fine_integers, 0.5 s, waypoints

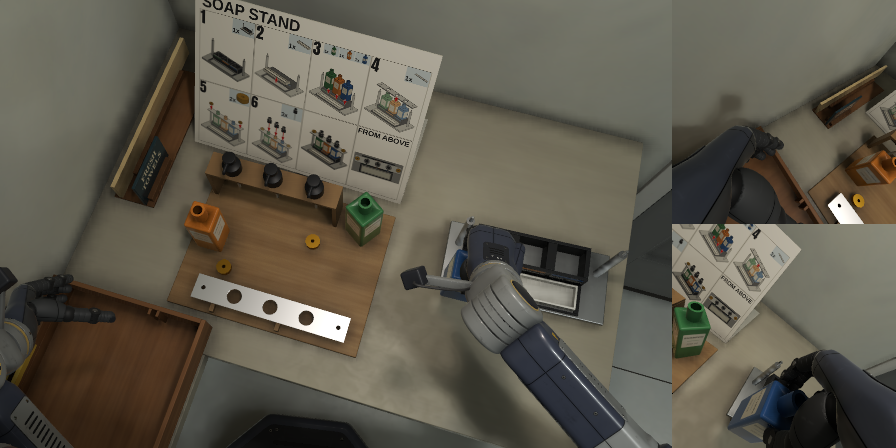R 454 -255 190, 0 0 -100, 99 -14 0, 43, tips 15 17 124, 24 75 125, 6 75 125, -10 43 56, -22 41 51. L 340 303 198, 36 -56 -75, -44 -81 39, 96, tips 15 12 123, 21 -106 124, 4 -106 125, -13 -107 122, -28 -104 102. Base. Camera 173 -94 1072, 35 5 -94, 11 -99 -1
45363,-25473,18979,23693,20588,57,4274,1504,1728,12434,2373,7491,12530,632,7513,12531,-996,4294,5598,-2176,4142,5103,34008,30279,19765,24918,-4652,6653,9600,1507,1202,12308,2107,-10567,12423,401,-10620,12530,-1250,-10691,12154,-2810,-10437,10222,0,0,0

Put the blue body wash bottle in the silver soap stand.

44647,-42594,18729,23561,20655,-39,2776,1634,3753,12023,2252,6356,12332,605,6570,12296,-1008,4320,5578,-2115,4059,5184,33992,30243,19746,24916,-4646,6643,9600,1507,1202,12308,2107,-10567,12423,401,-10620,12530,-1250,-10691,12154,-2810,-10437,10222,3,6,3
